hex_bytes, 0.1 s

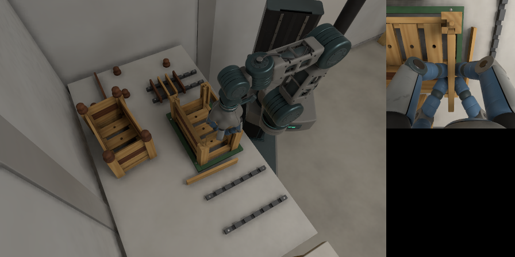R 110 771 452, 0 100 1, -30 1 -95, 12, tips 0 -15 156, 16 0 156, 0 16 156, -15 0 156. Base. Camera 979, 1 86 51, 100 -1 0

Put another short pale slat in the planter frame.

805803808800800800FFD800800800800800800800800800800800800800800800
